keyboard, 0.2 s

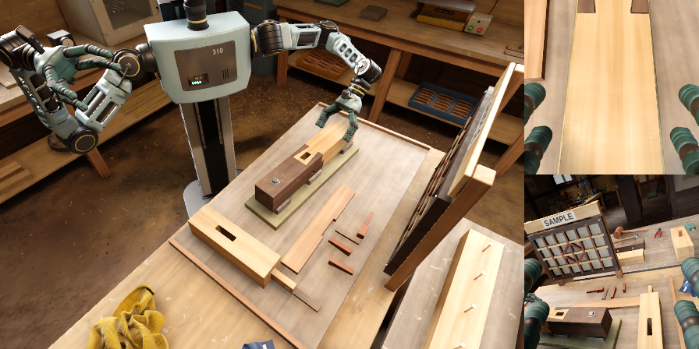R -353 324 555, 90 10 -42, -43 29 -86, 100, tips 19 -58 131, 19 58 131, -19 58 131, -19 -58 131. L 247 659 792, -47 73 -50, -73 0 68, 95, tips 19 56 131, 19 -55 131, -19 -55 131, -19 55 131. Base. Camera 807, 0 75 66, 100 0 0

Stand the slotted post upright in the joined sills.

R> d18 f26 s36 i3 e1 j1 x24 thumb 0 8 1 index 0 -10 2 middle 0 -10 2 ring 0 11 2 L> d5 r31 w4 k3 j3
